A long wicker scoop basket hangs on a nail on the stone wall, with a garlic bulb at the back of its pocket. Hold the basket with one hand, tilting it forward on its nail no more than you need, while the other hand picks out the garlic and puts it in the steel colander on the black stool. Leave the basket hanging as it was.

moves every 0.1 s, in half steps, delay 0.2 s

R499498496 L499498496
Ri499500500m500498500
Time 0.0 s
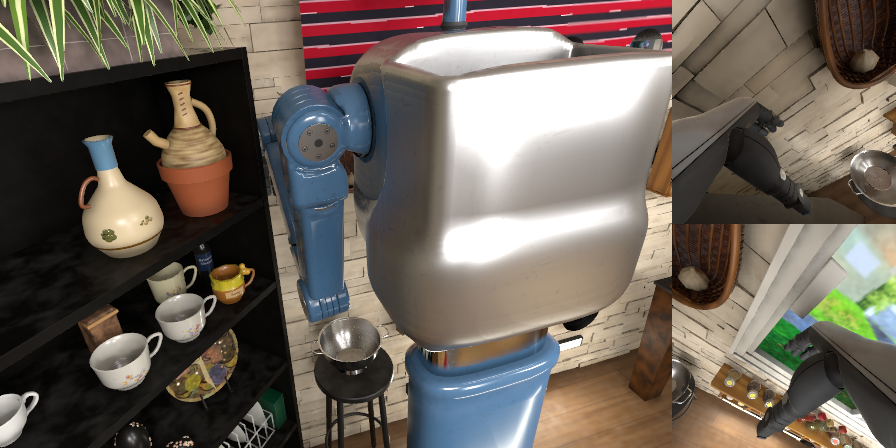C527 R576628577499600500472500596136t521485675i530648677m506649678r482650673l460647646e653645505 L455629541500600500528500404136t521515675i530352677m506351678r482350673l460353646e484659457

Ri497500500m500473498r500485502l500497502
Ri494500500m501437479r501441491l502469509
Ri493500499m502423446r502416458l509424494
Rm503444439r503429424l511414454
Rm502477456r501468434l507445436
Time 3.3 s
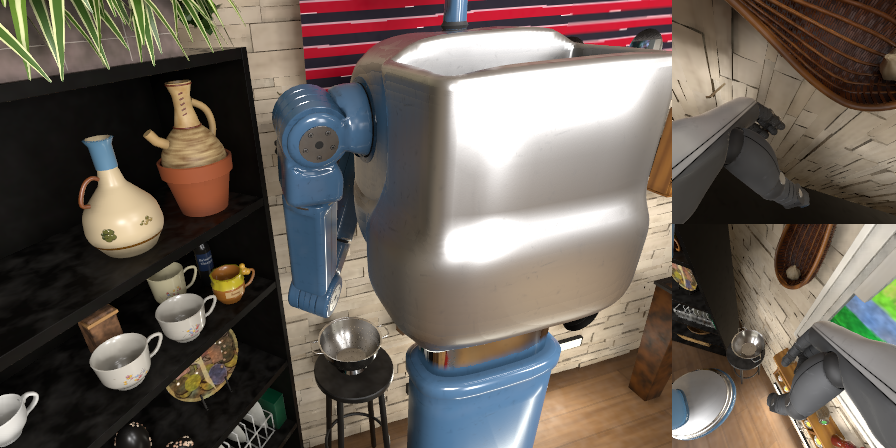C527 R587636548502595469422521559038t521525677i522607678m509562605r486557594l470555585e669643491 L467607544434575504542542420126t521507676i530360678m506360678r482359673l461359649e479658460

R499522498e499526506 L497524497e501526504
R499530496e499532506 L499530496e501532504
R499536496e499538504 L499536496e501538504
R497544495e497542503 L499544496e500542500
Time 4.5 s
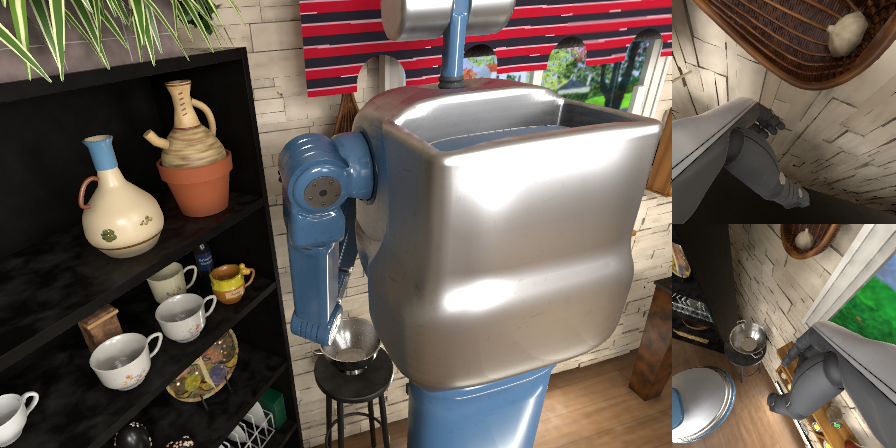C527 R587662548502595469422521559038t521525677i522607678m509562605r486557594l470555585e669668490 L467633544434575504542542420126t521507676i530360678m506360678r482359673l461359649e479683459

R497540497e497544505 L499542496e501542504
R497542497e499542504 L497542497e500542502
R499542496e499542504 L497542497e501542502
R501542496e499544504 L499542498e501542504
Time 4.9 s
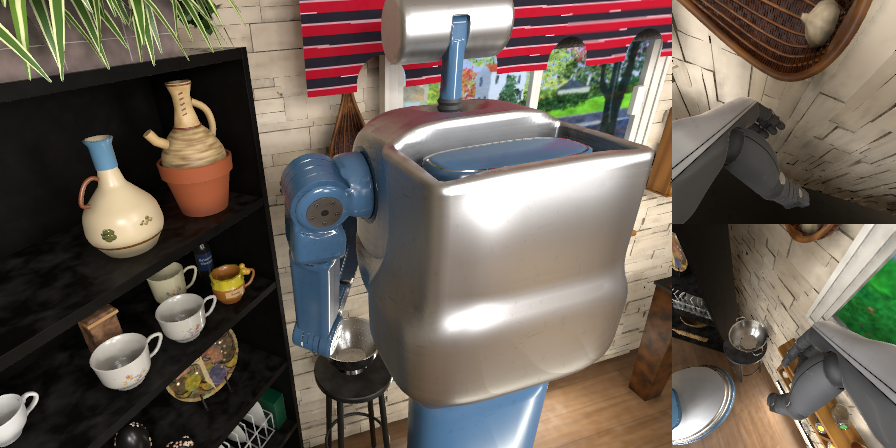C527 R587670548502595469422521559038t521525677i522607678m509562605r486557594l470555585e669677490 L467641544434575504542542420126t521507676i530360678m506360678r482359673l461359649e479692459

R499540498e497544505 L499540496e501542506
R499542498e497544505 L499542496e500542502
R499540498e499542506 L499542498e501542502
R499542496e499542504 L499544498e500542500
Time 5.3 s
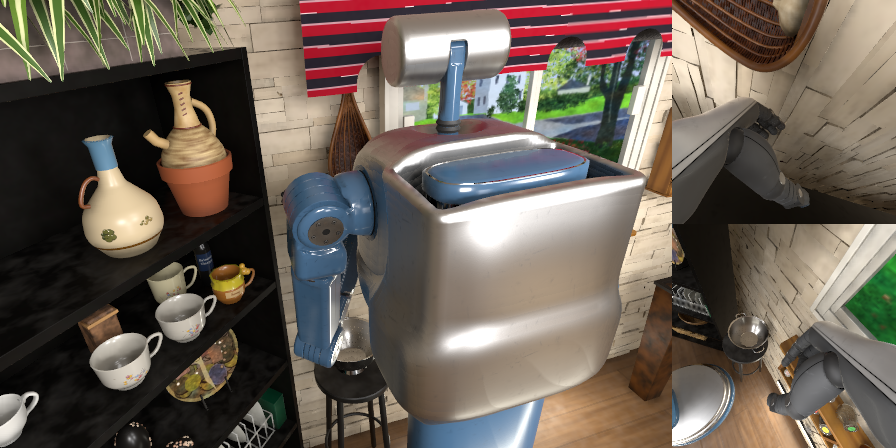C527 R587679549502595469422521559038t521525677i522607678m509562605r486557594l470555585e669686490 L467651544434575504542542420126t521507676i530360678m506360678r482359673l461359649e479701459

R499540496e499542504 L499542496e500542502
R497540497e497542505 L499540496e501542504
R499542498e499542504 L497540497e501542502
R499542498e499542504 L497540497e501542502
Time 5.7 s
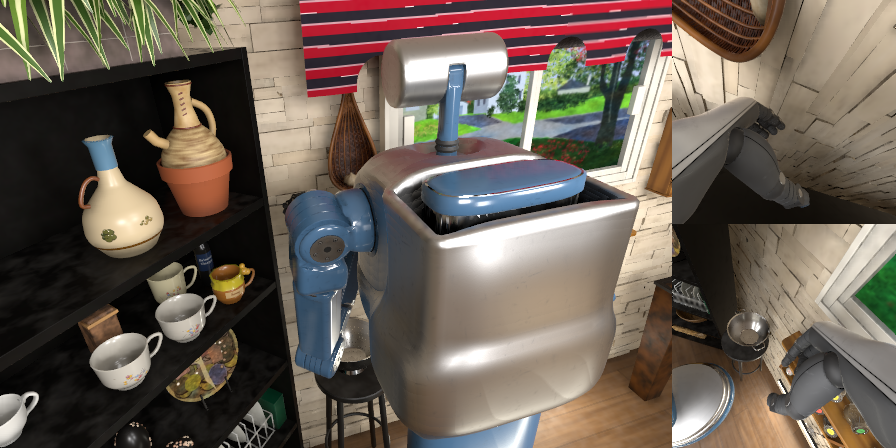C527 R587688548502595469422521559038t521525677i522607678m509562605r486557594l470555585e669696490 L467660544434575504542542420126t521507676i530360678m506360678r482359673l461359649e479711459

R499538498e499542506 L499540496e501542504
R499540498e497544505 L499542496e499542504
R499542496e497544503 L499544498e500542502
R499544496e498544501 L499544498e500542500
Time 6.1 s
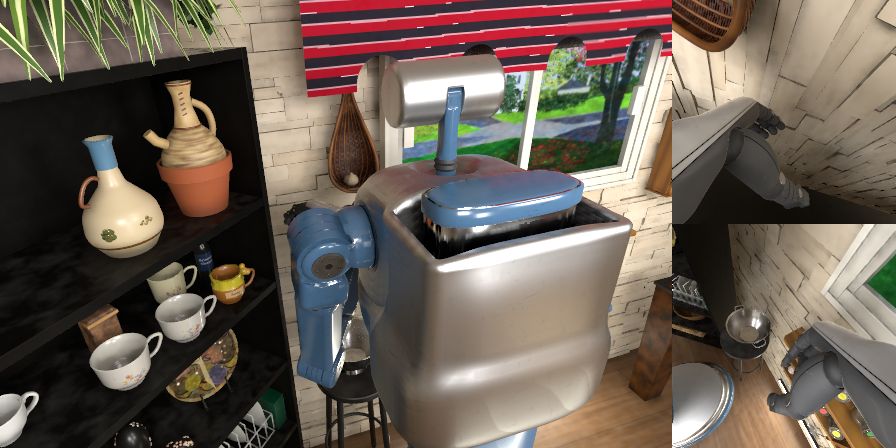C527 R587697549502595469422521559038t521525677i522607678m509562605r486557594l470555585e669705490 L467669544434575504542542420126t521507676i530360678m506360678r482359673l461359649e479720459

R499540498e499542504 L499540498e501540504
R499538498e499542506 L499540498e501542504
R499538498e499542506 L499540498e501542504
R499542498e499542504 L499542496e500542502
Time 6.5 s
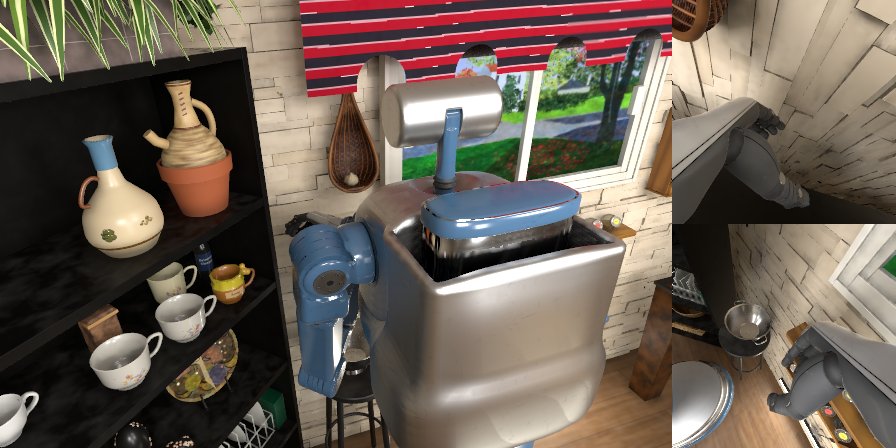C527 R587707548502595469422521559038t521525677i522607678m509562605r486557594l470555585e669714490 L467678544434575504542542420126t521507676i530360678m506360678r482359673l461359649e479729459

R499542498e499542504 L499540496e500542502
R499540496e497542503 L499542498e501542502
R499540496e497542503 L499540498e501542502
R499540498e499542504 L499542498e500542502
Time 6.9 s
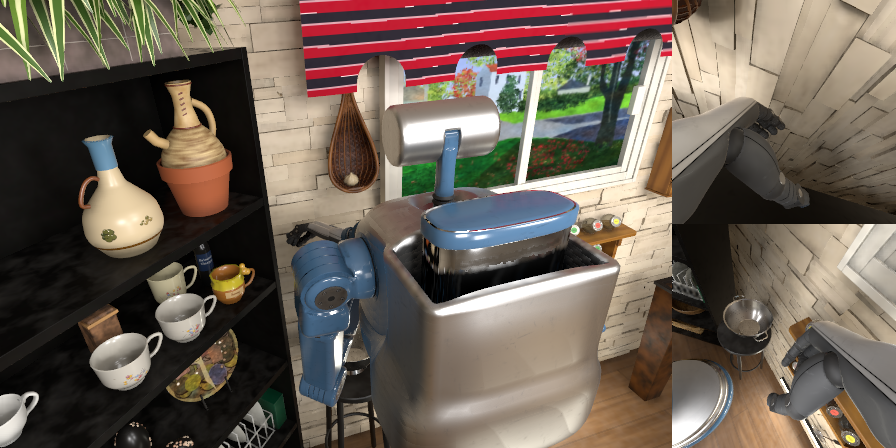C527 R587717548502595469422521559038t521525677i522607678m509562605r486557594l470555585e669723490 L467689544434575504542542420126t521507676i530360678m506360678r482359673l461359649e479738459

R499540498e499542506 L499540498e500542502
R499542498e499542504 L499542498e500542502
R499540498e497542503 L499540496e501542502
R499536498e496542507 L499538496e501540504
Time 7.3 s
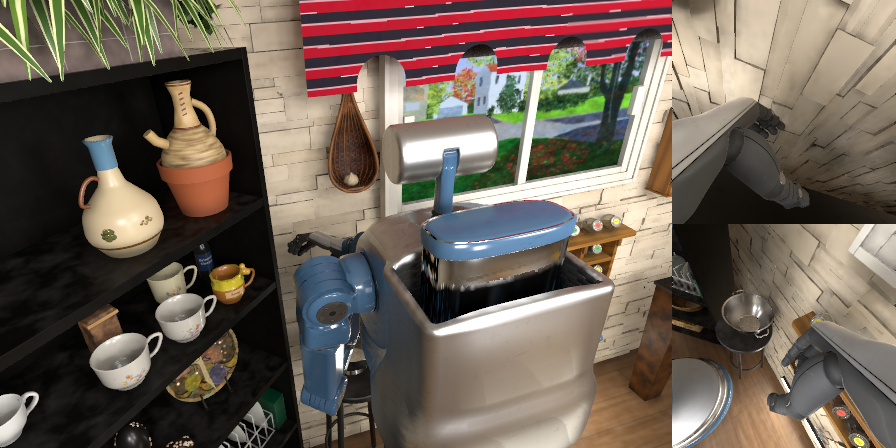C527 R587725548502595469422521559038t521525677i522607678m509562605r486557594l470555585e669732490 L467697544434575504542542420126t521507676i530360678m506360678r482359673l461359649e479748459

R499530498e497540512 L499530498e501538513
R499524498e497534512 L499524498e501532513
R499516498e498522508 L499516498e503522507
R499508498500498500500e499512504 L499510498e501512502
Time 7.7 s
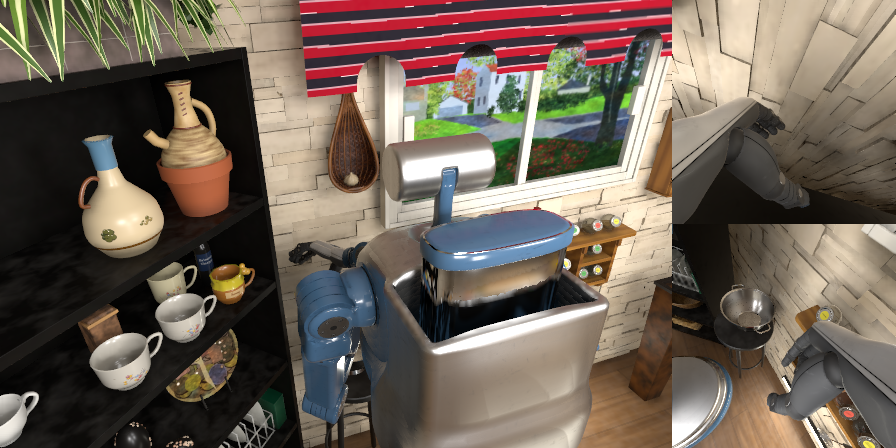C527 R587733548502595469422521560038t521525677i522607678m509562605r486557594l470555585e669741491 L467704544434575504542542420126t521507676i530360678m506360678r482359673l461359649e479756461

hold
hold
hold
R499496498500498500500 L499488498501500502500
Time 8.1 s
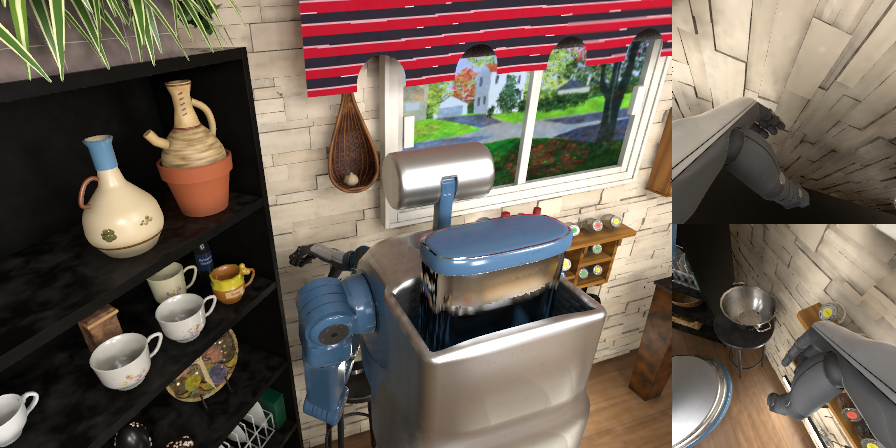C527 R587735548502595469422521559038t521525677i522607678m509562605r486557594l470555585e669742491 L467706544434575504542542420126t521507676i530360678m506360678r482359673l461359649e479757461

R498486500501494502500 L500464500506498508500
R500472502505490505500 L504434501511496513500
R501460502507486506500 L506408501516496520500
R500452502508482508500 L509394498517494523500
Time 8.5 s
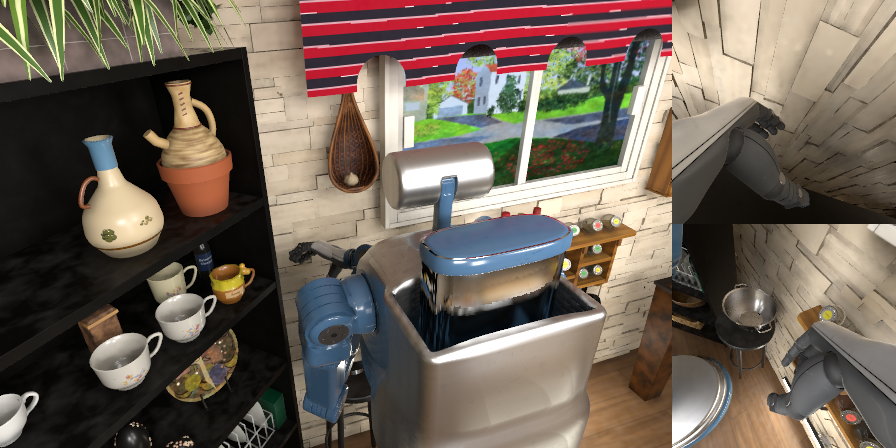C527 R587732549501596471419518556038t521525677i522607678m509562605r486557594l470555585e669741493 L467699545430571506541547422126t521507676i530360678m506360678r482359673l461359649e479756465

R498448501508482508500 L510392494517494523500
R498448501508482508500 L512392493515496522500
R497448503509482506500 L516390492515498522500
R497448503509482506500 L519390490515498524500
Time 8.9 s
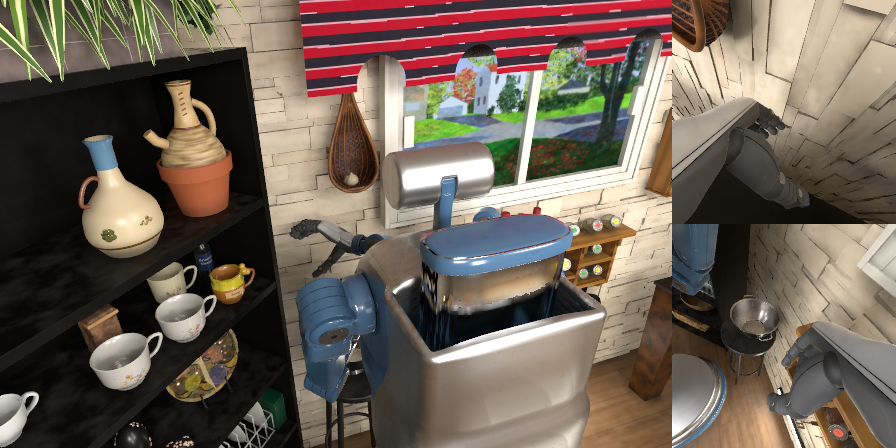C527 R587722550499597477412510546038t522525677i522607678m509562605r486557594l470555585e669738500 L469676545419558512535563430126t521507676i530360678m506360678r482359673l461359649e480749480

R495446503510482509500 L521392489515498524500
R494444501510484509500 L523392489515500524500
R494442501511484507500 L527392490513504524500
R492442500511484505500 L529394492511506525500m500501500
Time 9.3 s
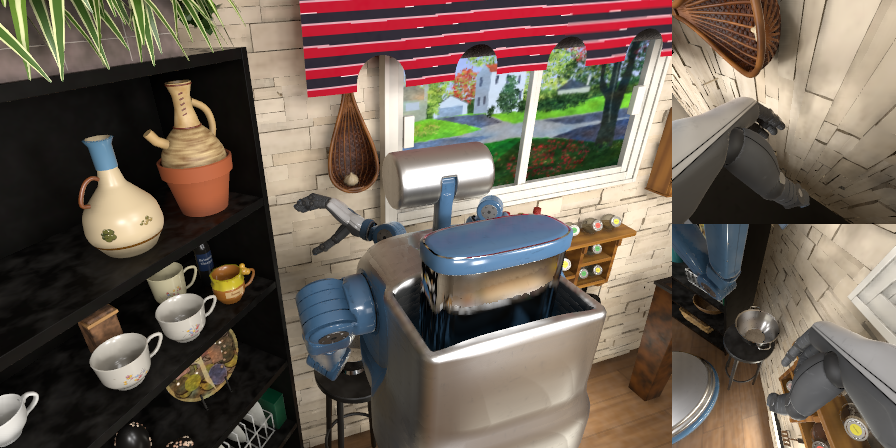C527 R586710552497599485406502534038t522525677i522607678m509562605r486557594l470555585e669734508 L474652544411542517523575438126t521507676i530360678m506360678r482359673l461359649e482741493

R491440502511484505500 L534396496508508527500
R489440502513484507500 L537398500506510526500
R490440500513484507500 L542400504506514526500
R488438499513486505500 L546402507504516526500
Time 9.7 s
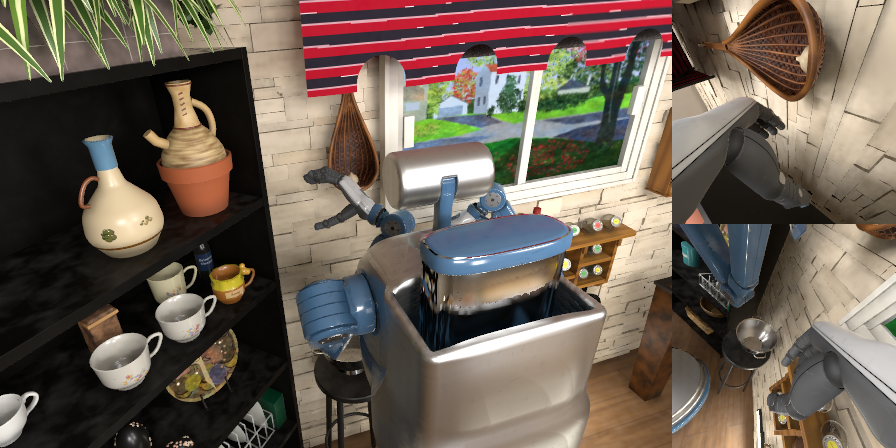C527 R584698553494600494403496522038t522525677i522607678m509562605r486557594l470555585e668729519 L481629544406524524506581442125t521507676i530360678m506360678r482359673l461359649e486731505

R486438499513486505500 L549404509502520527500
R484438498515486506500 L550408514498522528500
R484438498515486506500 L553412519496524528500
R484436496516488504500 L552416523496526528500
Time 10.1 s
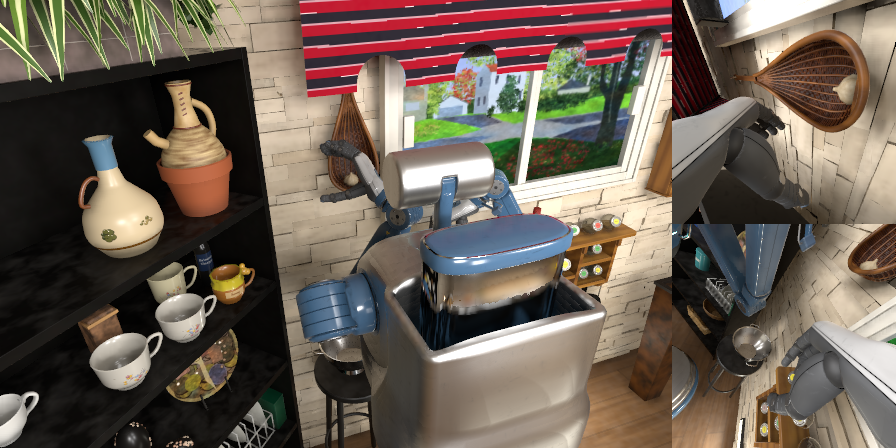C527 R581683554491599506401490509038t522525677i522607678m509562605r486557594l470555585e666721529 L493606548408504538480580443125t521507676i530360678m506360678r482359673l461359649e490720515

R482438496516488504500 L549422526494528527500
R481438495516488504500 L545430529492530527500
R479438495516488504500 L540436530490530526500
R479438493516490504500 L536446529488528526500
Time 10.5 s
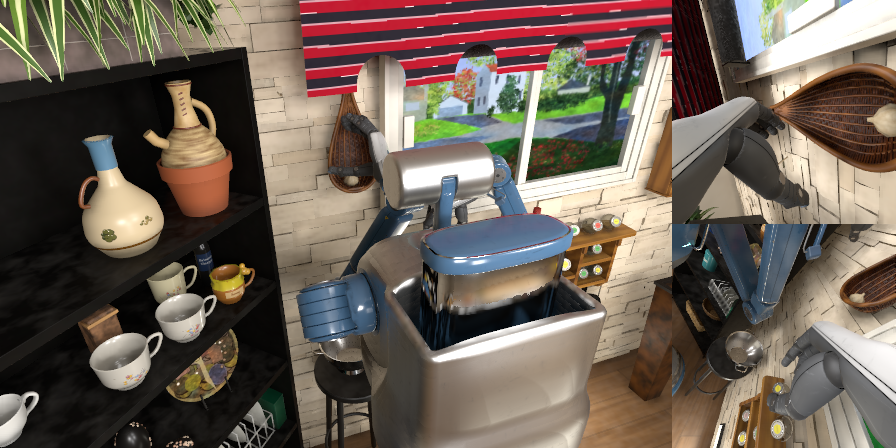C527 R578672554488598515401488500038t522525677i522607678m509562605r486557594l470555585e664712540 L503591554415491552458571444125t521507676i530360678m506360678r482359673l461359649e493709523

R478440491516490502500 L531452526488528526500
R478440491518490502500 L526458522488530526500
R475440492518490502500 L518464521486528523500
R476440490516492502500 L512472517486526523500
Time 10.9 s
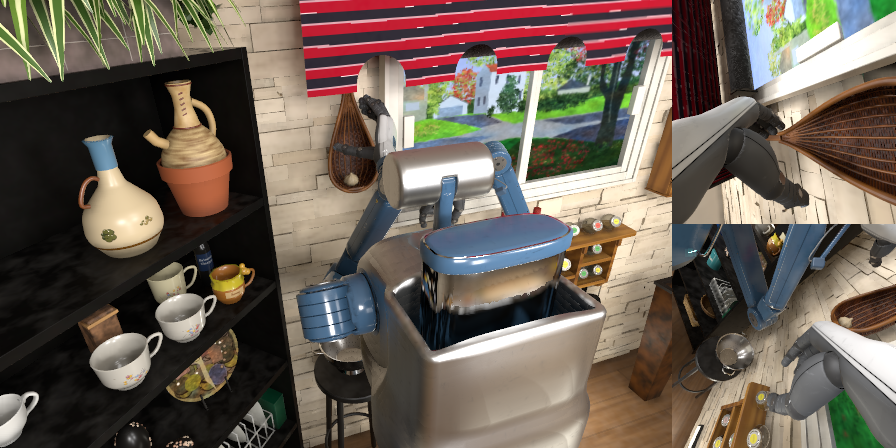C527 R573658554485595528401488490038t522525677i522607678m509562605r486557594l470555585e660700551 L512580562432481571433553449125t521507676i530360678m506360678r482359673l461359649e492699529

R476440490516492502500 L507476512486526523500
R474442490516492502500 L503480507487526522500
R472442489516492500500 L498482501485526521500
R472442489517492498500 L491484496485524521500
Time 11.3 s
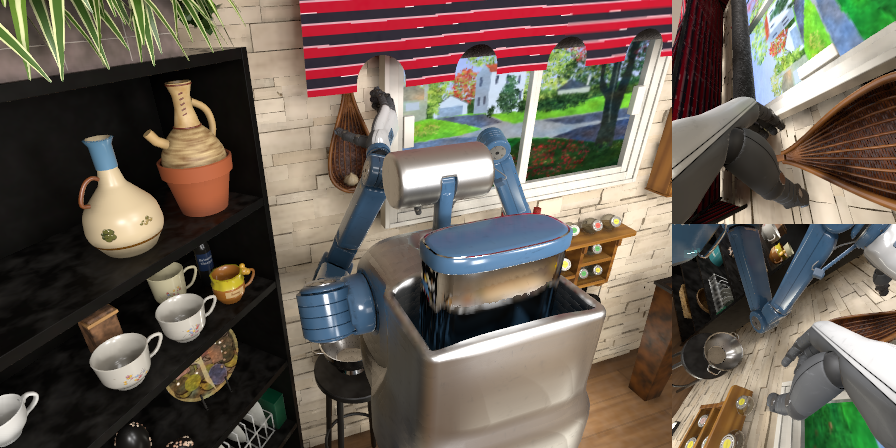C527 R569647553483591537402489484038t522525677i522607678m509562605r486557594l470555585e655688560 L515575566446479582419538456125t521507676i530360678m506360678r482359673l461359649e486691533

R470442487517492498500 L486488491487524520500
R470444487516492500500 L483492484487524520500
R470444487516494500500 L478494478487524520500
R468444486517494498500 L475496474487524520500
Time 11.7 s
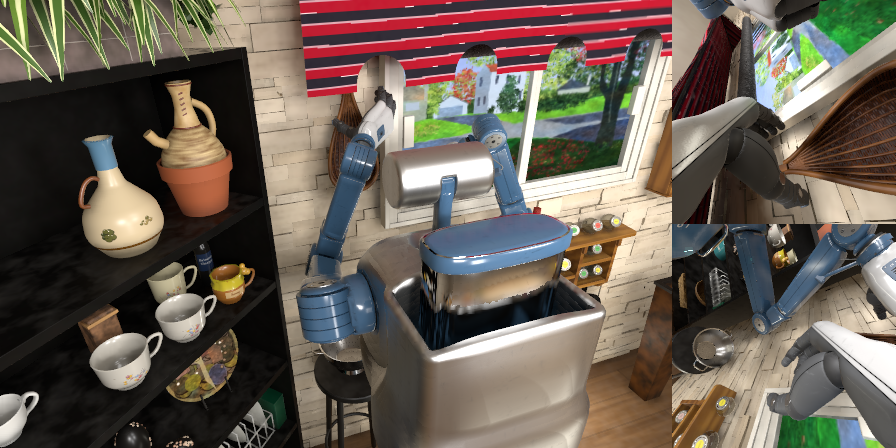C527 R562633551482586549403494476038t522525677i522607678m509562605r486557594l470555585e648673567 L514573565467480592406517470125t521507676i530360678m506360678r482359673l461359649e479683536

R466444486517496496500 L474496471490524518500
R470452487515496497500 L475498474490520516500
R479464491511498498500 L480498481493516511500
R489480493506498499500 L488498489495508505500
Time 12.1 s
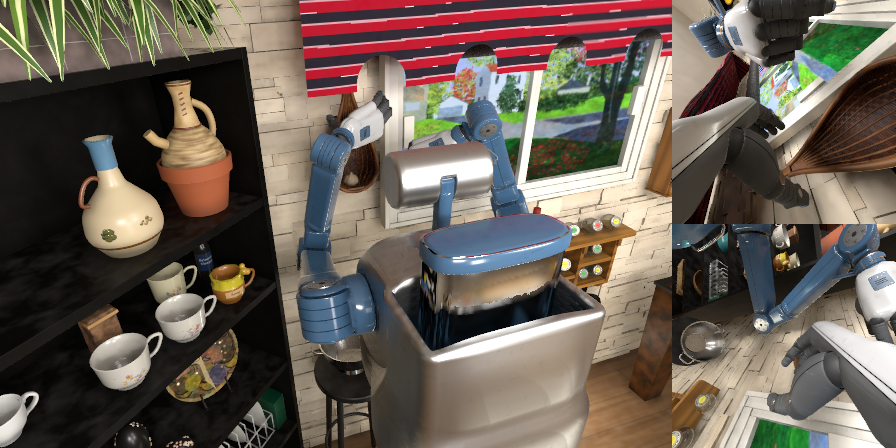C527 R556623550484581557404499473038t522525677i522607678m509562605r486557594l470555585e640658572 L511573560483483597401503484125t521507676i530360678m506360678r482359673l461359649e471676537

L495498495498502501500
R499498498
hold
hold
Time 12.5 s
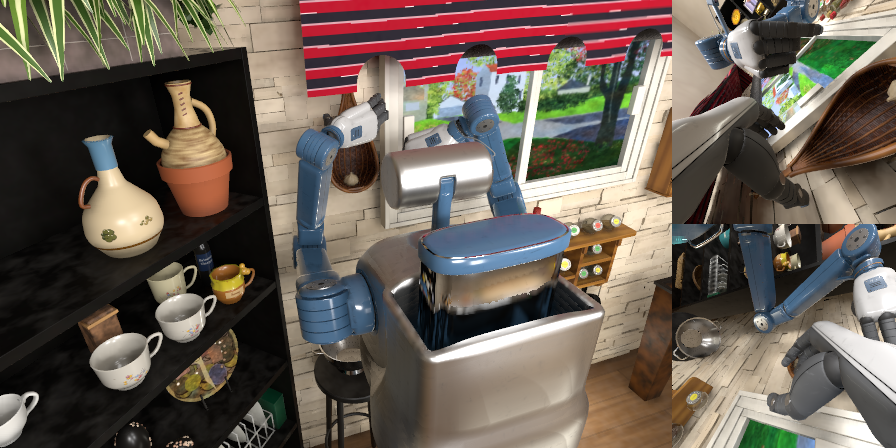C527 R555621550483579559404500473038t522525677i522607678m509562605r486557594l470555585e639655573 L510573559488484598401500488125t521507676i530360678m506360678r482359673l461359649e470675537

L497504505t500495500i500503500m500504500r500504500l500499499
L500514525t500492500i500506500m500507500r500507500l500501501
R499498496 L501514548t500489500i500509500m500510500r500510500l500504502
L502502562t500489500i500510500m500510500r500511500l500502501
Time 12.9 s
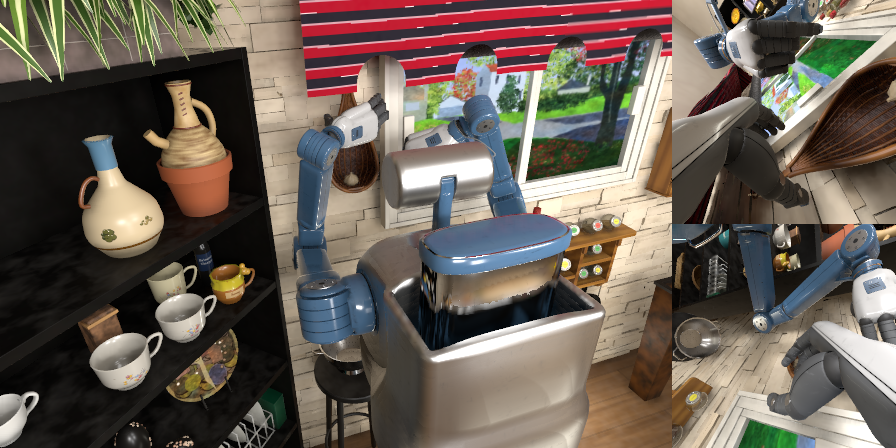C527 R555621550483579559404500473038t522525677i522607678m509562605r486557594l470555585e638655573 L510575562488484598401500487117t522502676i530364678m506364678r482363673l460359649e469677536

L499492564t500489500i500510500m500511500r500511500l500504502
L495490556t500489500i500510500m500511500r500511500l500505502
L492492541t500489500i500510500m500511500r500510500
L494492527t500489500i500511500m500511500r500511500l500506502
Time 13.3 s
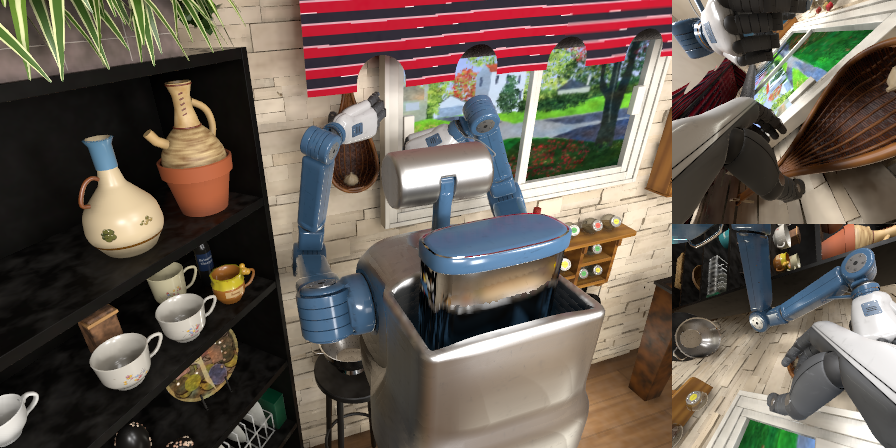C527 R555621550483579559404500473038t522525677i522607678m509562605r486557594l470555585e639655573 L510575576487485598401500487090t522489676i530377678m506378678r482377672l460364652e468681535

L494494517t500490500i500511500m500511500r500511500l500506503
L494494507t500491500i500511500m500511500r500511500l500509502
L494496501500500500500t500492500i500511500m500511500r500511500l501510501
L495498497t500492500i500511500m500511500r500511500l500510500
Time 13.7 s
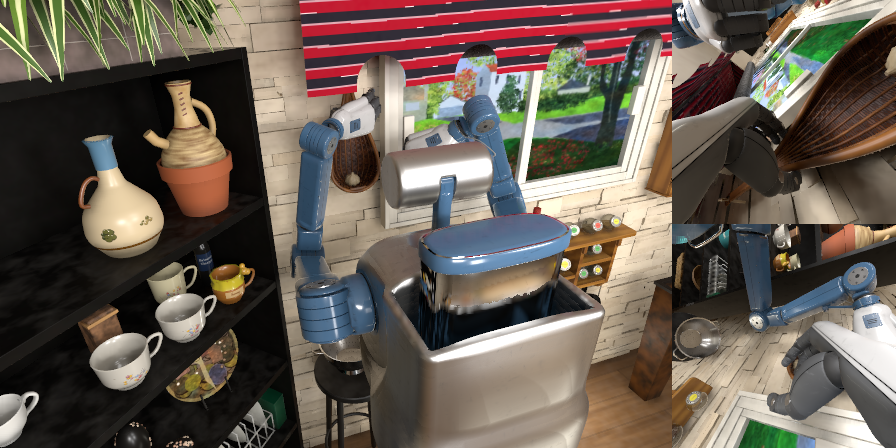C527 R555621550483579559404500473038t522525677i522607678m509562605r486557594l470555585e639655573 L509574581488484598401500487063t522476676i530390678m506392678r482391673l461373655e467682534

L495498495t500504500i500499500m500505500r500505500l500510500
L493498494t500501500i500502499m500499500r500505500l500510500
L493498494t501496499i500504499m500499499l500511500
L493498496t501491499i500507499m500501499r500502500l500511500
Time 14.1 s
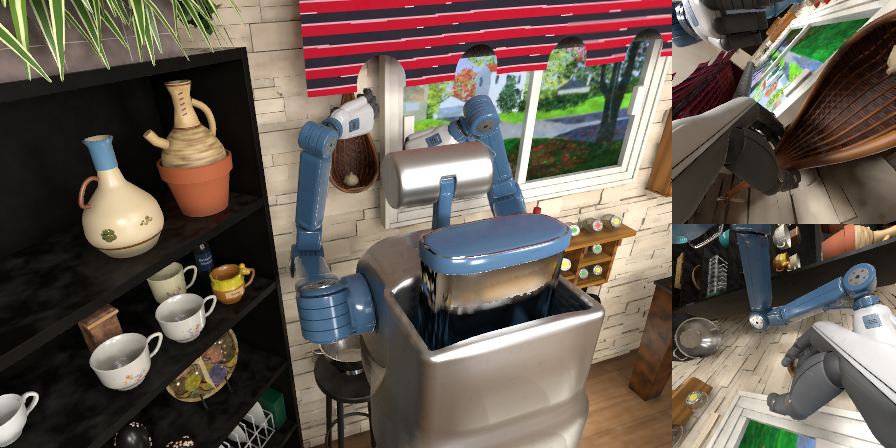C527 R555621550483579559404500473038t522525677i522607678m509562605r486557594l470555585e639655573 L508574581487485598401500487058t521476677i530395678m506399678r482401673l461389655e467682534

Lt501489498i500507499r500501500l500510500
L495498495t501491499m500502500
Lt501491499i500506499m500502500l500504500
Li500507499m500502500
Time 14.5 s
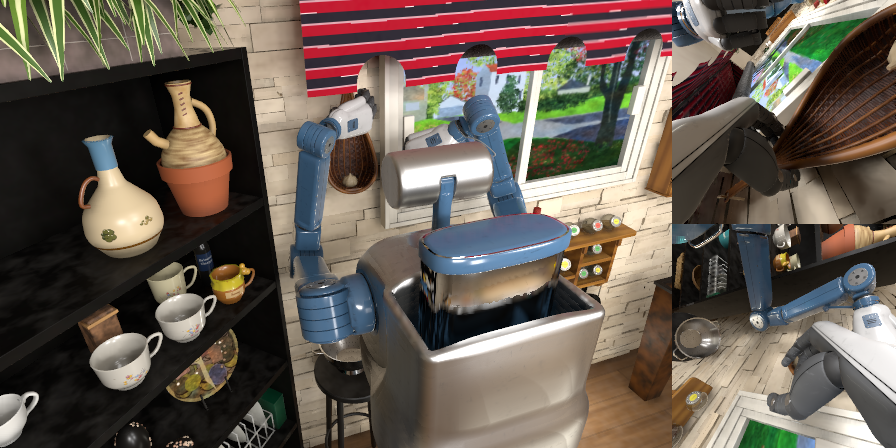C527 R555621550483579559404500473038t522525677i522607678m509562605r486557594l470555585e639655573 L508574581488485598401500487051t521472676i530397678m506401677r482402673l461400655e466682534

Lt501491499m500502500l500502500
hold
R495498497
R487496493
R478496491 L497498495
R468496488 L497498493498500500500
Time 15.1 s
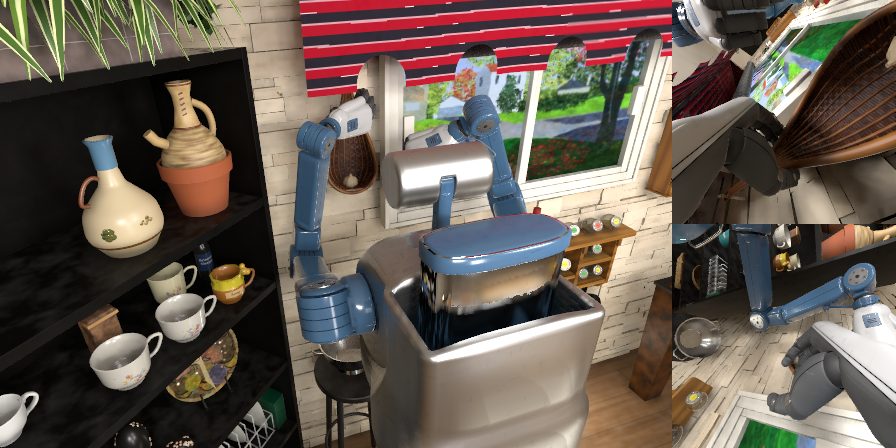C527 R555621550483579559404500473038t522525677i522607678m509562605r486557594l470555585e638655573 L508574581488485598401500487050t521472676i530398678m506402677r482402673l461402655e466682534

R458496486 L499498487496500499500
R452496485 L502496482492500498500
R448496486 L503494478491500496500
R446496485 L504492474489500495500
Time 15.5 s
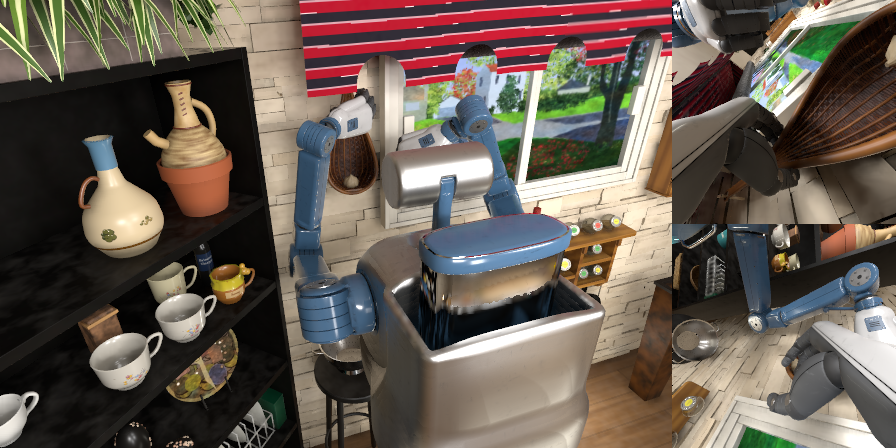C527 R547621548484579559404500473038t522525677i522607678m509562605r486557594l470555585e631651575 L508574580487487598401500487050t521472676i530398678m506402677r482402673l461402655e466679535

R448496486 L504492472486500497500
R448494486 L507490471486500497500
R446494485 L506490473487500495500t501492499i500507499m500502499l500501500
R445496487 L505492479489500495500
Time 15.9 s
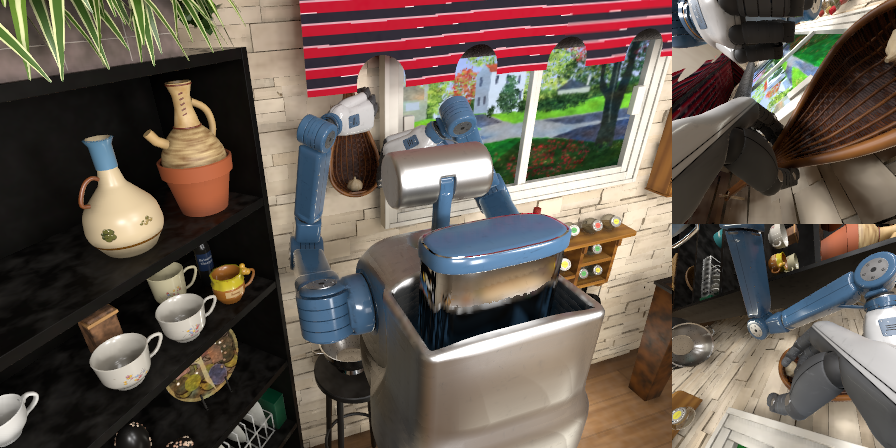C527 R537620546484579559404501473038t522525677i522607678m509562605r486557594l470555585e622647576 L509573575487496599401502487048t521470676i530399678m506403677r482402673l461402655e467671537

R449496488 L502494484
R459496490 L501496488496500499500
R469496493
R481498493
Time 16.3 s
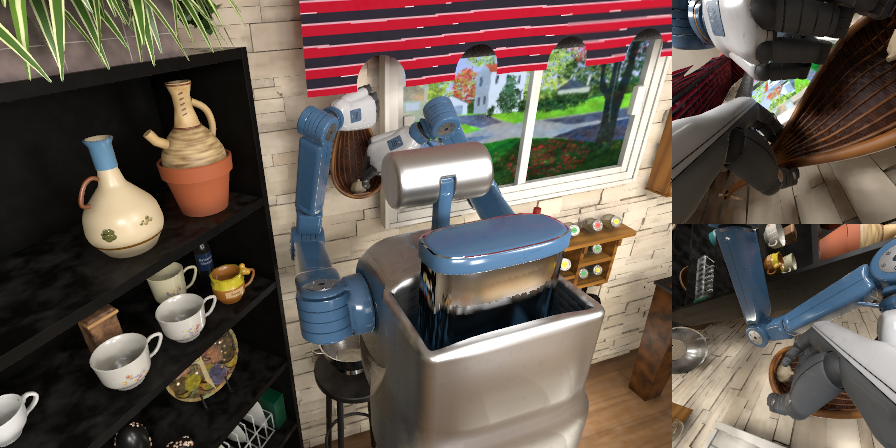C527 R525620544484579559404501473038t522525677i522607678m509562605r486557594l470555585e614644577 L510572572487503599401503487047t521470676i530400678m506404677r482403673l461403655e468667538

R489498493
hold
hold
hold
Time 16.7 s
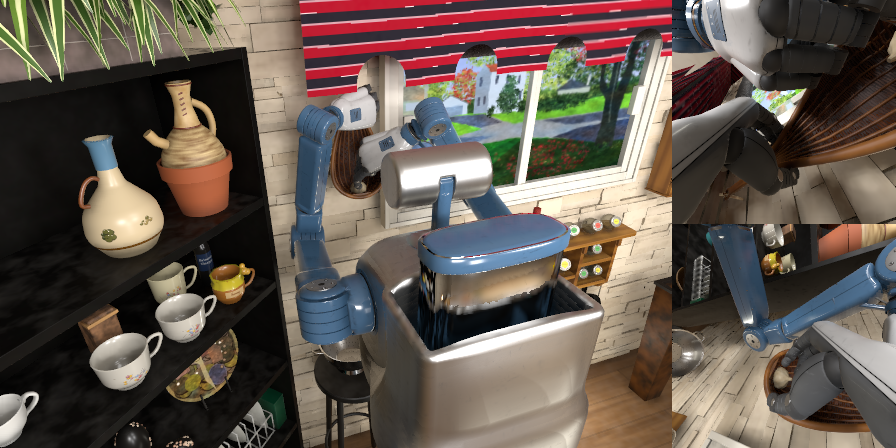C527 R522620543484579559404500473038t522525677i522607678m509562605r486557594l470555585e612643577 L510572572487503599401503487046t521469676i530400678m506404677r482403673l461403655e469666539

R487498503
R463498510
R452504522
R459510536500498500500
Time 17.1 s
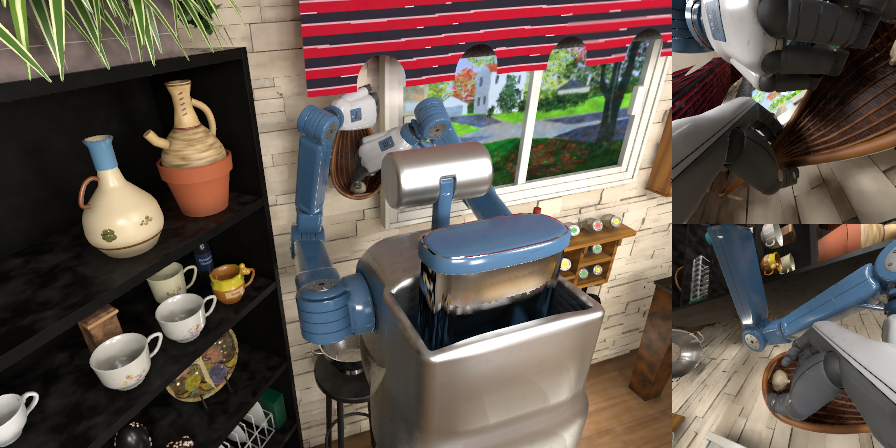C527 R519620545483579559404500473038t522525677i522607678m509562605r486557594l470555585e610643577 L510572572487503599401503487045t521468676i530401678m506404677r482403673l461403655e469666538

R474516541
R487524538
R494526525
R497522514
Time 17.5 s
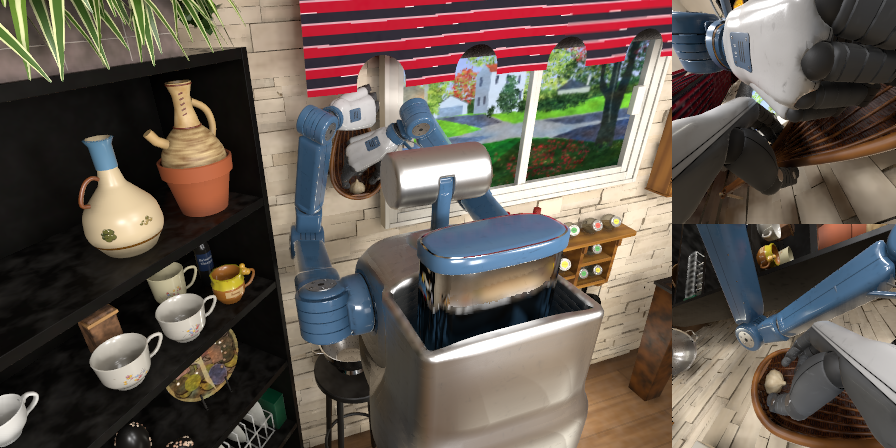C527 R512622552483580558404500472038t522525677i522607678m509562605r486557594l470555585e609648577 L509572572487503599401503487044t521468676i530401678m506404677r482403673l461403655e469666538

R499512504
Ri500501500 Lt501492499i500506499m500502500r500501500l500501500
hold
R499504498
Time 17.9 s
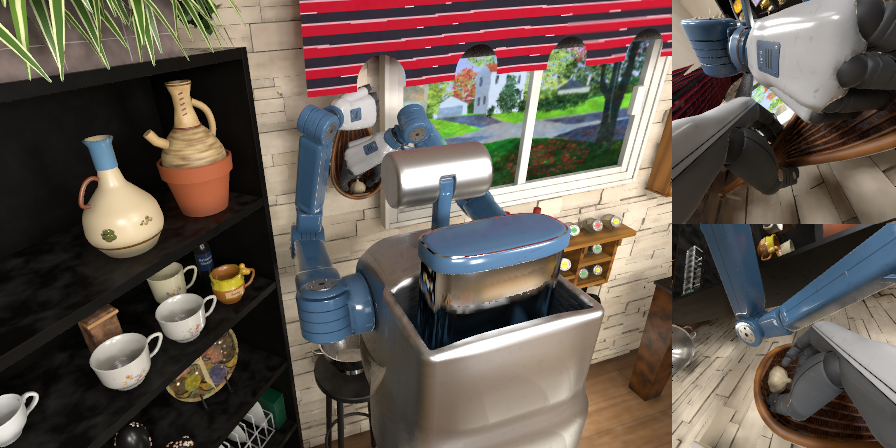C527 R512626555483579558404500472036t519527676i521606678m509562605r486557594l470555585e611651577 L510572572487503599401503487045t521468676i530401678m506404677r482403673l461403655e468666538

Rt504498501
R500506498t503503500i500497500
R500510500t502505500i500495500
R500512500
R500512500t502503501i500495500
